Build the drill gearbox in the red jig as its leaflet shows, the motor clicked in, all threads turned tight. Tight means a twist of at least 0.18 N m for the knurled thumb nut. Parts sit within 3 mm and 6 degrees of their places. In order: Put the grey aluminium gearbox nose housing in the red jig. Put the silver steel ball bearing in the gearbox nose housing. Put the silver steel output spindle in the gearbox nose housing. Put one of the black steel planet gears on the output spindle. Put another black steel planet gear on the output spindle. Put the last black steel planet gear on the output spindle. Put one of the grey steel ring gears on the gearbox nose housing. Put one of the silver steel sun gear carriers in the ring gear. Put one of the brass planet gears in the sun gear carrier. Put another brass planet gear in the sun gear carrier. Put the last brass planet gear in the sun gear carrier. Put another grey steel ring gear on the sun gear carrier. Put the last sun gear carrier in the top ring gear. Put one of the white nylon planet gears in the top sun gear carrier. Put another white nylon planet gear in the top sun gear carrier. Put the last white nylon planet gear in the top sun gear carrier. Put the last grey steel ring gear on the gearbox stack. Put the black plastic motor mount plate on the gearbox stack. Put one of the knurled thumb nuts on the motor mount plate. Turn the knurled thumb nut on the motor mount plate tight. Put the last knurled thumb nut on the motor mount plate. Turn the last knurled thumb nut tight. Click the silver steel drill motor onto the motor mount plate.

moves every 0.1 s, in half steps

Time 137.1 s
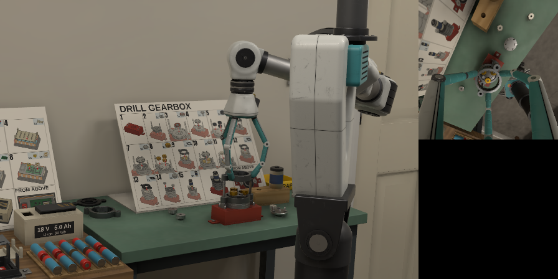C510 R521595664500600500553500415059t500465699i530518699m468519699e606543677

R500532497
R501532496
R501534499
R501538499t500525494i470482491m531482491
hold
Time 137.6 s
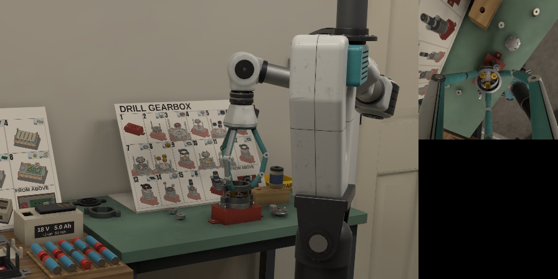C510 R521602664500600500553500415059t500465699i530518699m468519699e608545676

R500502497
hold
hold
R500506497
R500516497t500524494i469482490m532480490
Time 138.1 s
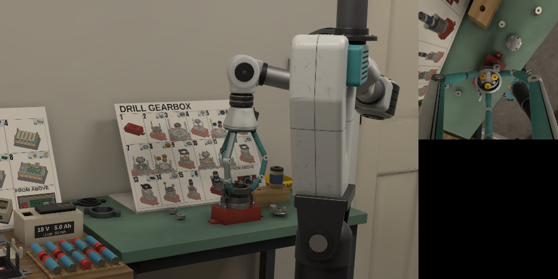C510 R521604664500600500553500415059t500465698i530518699m469519699e608545676

R501516499
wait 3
R500498497t500518496i477486493m524485493
Rt500506499i492495498m508495498
Rt500499500i501500500m499500500
Rt500499500i501501500m499501500
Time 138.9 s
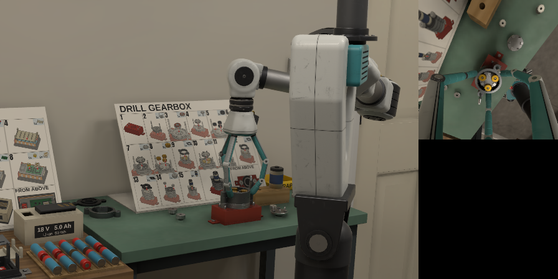C510 R521606664500600500553500415063t500463698i532520699m466520699e608546675

Rt500498500i501501500m499501500
Rt500498500i501501500m499501500
Rt500496500i504502500m497501500
Rt500496500m497501500
Rt500497501i504501500
Rt500498501
hold
R500496497
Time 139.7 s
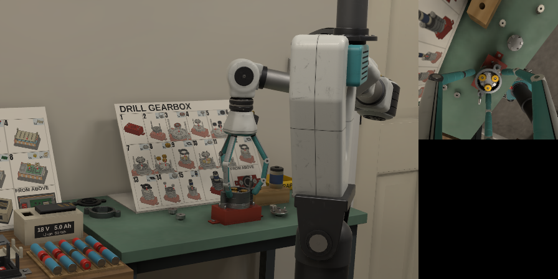C510 R521606664500600500553500415073t500457699i537522699m463522699e608546676

R503490497
R506472500500498500500
R514456502500494500500
R534460510500484500500
R557476518500472500500
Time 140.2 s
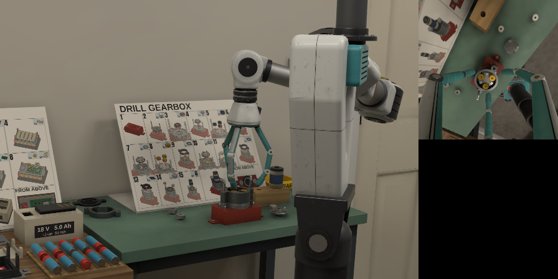C510 R525600665500600500558500418073t500457699i537522699m463522699e610547674

R575496525501462499500e570540439
R585508529501458499500e576536429
R586514531501458499500e579530423
R585520529500458500500e576524421
R578528528501460499500
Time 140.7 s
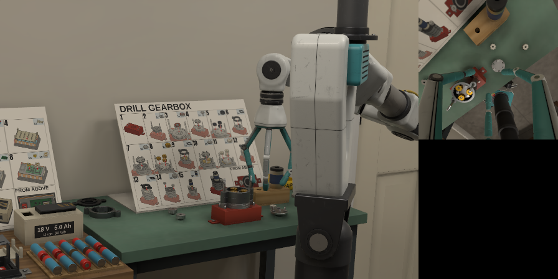C510 R542603672500600499580500439073t500457699i537522699m463522699e625555660

R566536523501466499500
R543540515501478499500
R523540508500488500500
R509530502
R501520499
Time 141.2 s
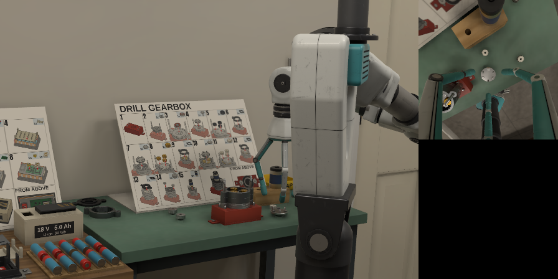C510 R550611675500600499587500450073t500457699i537522699m463522699e633557650

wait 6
R499498499
hold
R497498500
hold
hold
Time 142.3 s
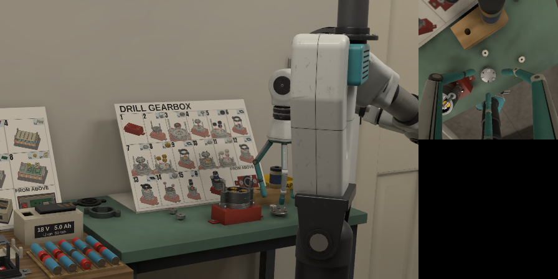C510 R550612675500600500587500450073t500457699i537522699m463522699e633557650

hold
R497518497t500503500i498499500m502498500
R497536497t500505500i496497500m504497500
R497544497t500505500
R499538499503500500500t500505500i496497500m504498500
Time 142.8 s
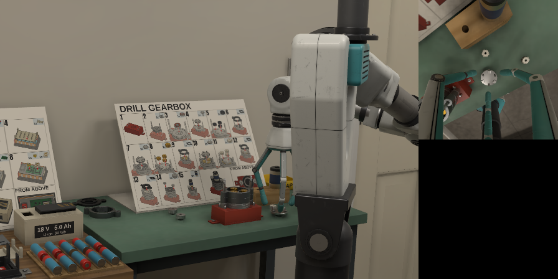C510 R549618675500600500587500450064t500462699i534519699m467519699e633558649

R499526499t500502500i498499500m502499500
R500516497t500506499i493496499m508496499
R499508499t500501500i499500500m501500500
Rt500505499i494497499m505497499
Rt500498501i502501501m497501501
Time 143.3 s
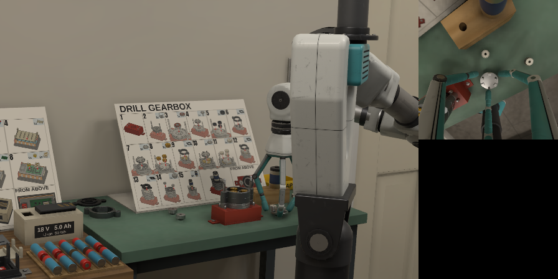C510 R549621675500600501587500450052t500468699i528516699m472516699e634558648

R500498497
hold
Rt500499500
hold
Rt500503500i497499500m503499500
Rt500505500i496498500m505498500
Rt500505500i496497500m505497500
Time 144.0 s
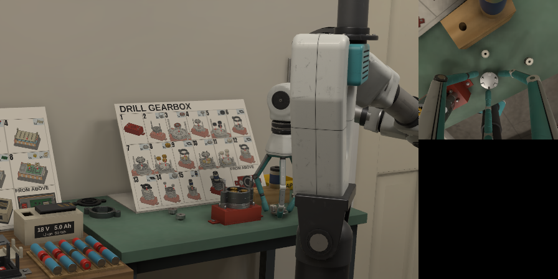C510 R549621675500600501587500450052t500468700i528517700m472517700e634558648

Rt500505500i496497500m505497500
Rt500501500i499499500m501499500
Rt500505498i493497498m506496498
Rt500508498i489494497m511494497
hold
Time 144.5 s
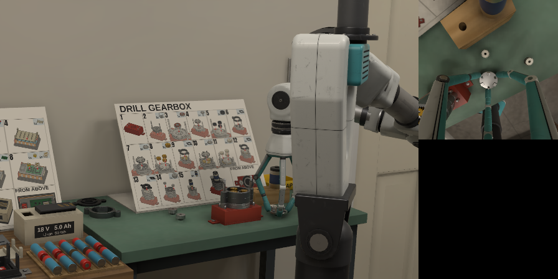C510 R549621675500600501587500450042t500473699i525514699m476513699e634558648

Rt500507499i490494498
R499496499
R499492499
R499470499m510495497
R497442497
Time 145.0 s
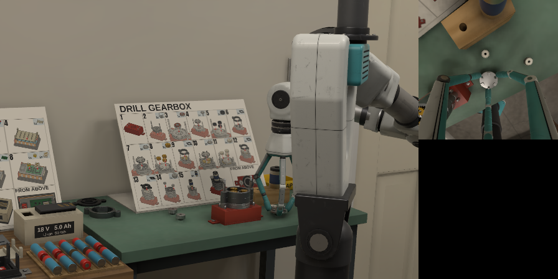C510 R549620675500600501587500450041t500474699i524514699m476513699e634558648

R490410493500504500500
R480390487500508500500
R464386477500516500500
R448394471500524500500i489495497
R432414462499532499500
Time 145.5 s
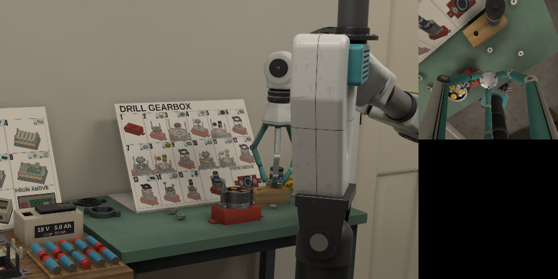C510 R544599672499600501582501443041t500474699i525513699m477513699e627555658

R420436456499538499500
R413456452499542499500
R412470451500542500500e419438575
R419480455500540500500e429432565
R429488459500536500500
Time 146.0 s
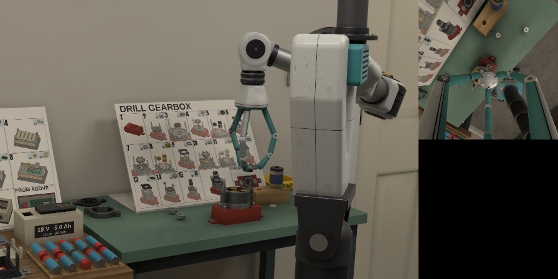C510 R526589663501600501563500422041t500474699i524514699m477513699e609542676

R449498469500526500500
R468506479500516503500
R484510488500508503500
R495508493
R498504496
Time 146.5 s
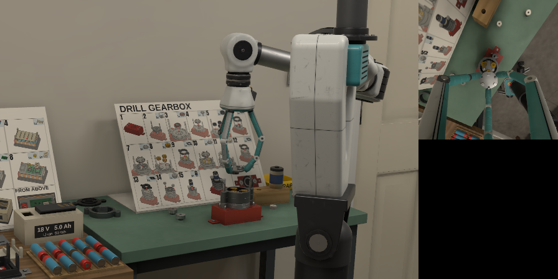C510 R519590659500600501552501415041t500474699i524514699m477513699e602535681

hold
hold
R501498499
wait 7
R503496494
hold
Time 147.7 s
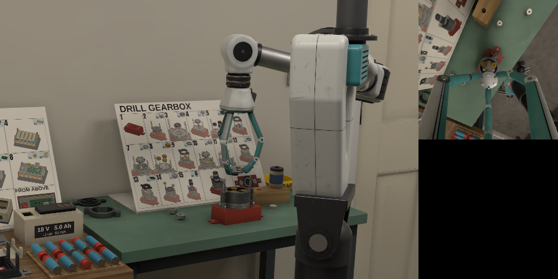C510 R519591659500600501552501415041t500474699i524514699m477513699e602535681

hold
hold
hold
R507518510
R514538524500502500500
R515552525
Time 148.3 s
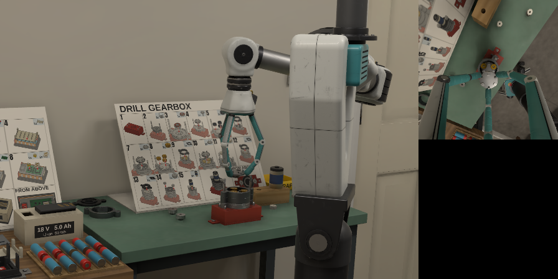C510 R520594661500600501552501415041t500474699i524514699m477513699e604538680

R512552517500502500500
R506540508
R503526500
hold
hold
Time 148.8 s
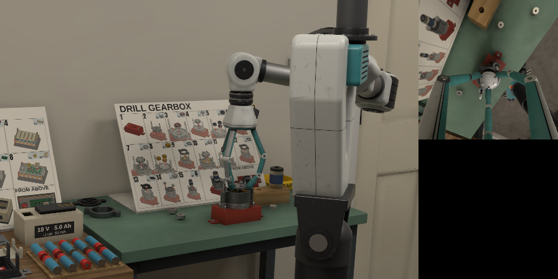C510 R521602663500600501551500414041t500474699i524514699m477513699e608541677

R500498497
hold
Ri488495496m509496498
hold
R500498497t500503499i494497498m505498499
R501502496t500499500i501500501m501500500
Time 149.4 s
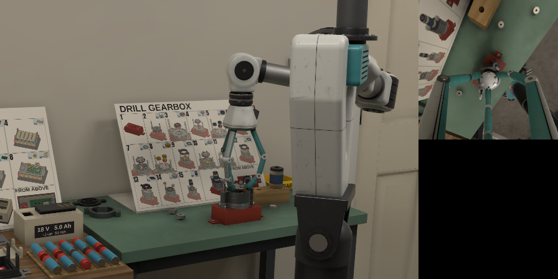C510 R521602663500600501551501414042t500474699i524514699m476514699e608541677

Ri501500501m499500500
Rt500498500i502501500m499501500
R501500499t500498500i502501500m498501500
Rt500497500i503502500m497502500
Rt500497500i503502500m496503500
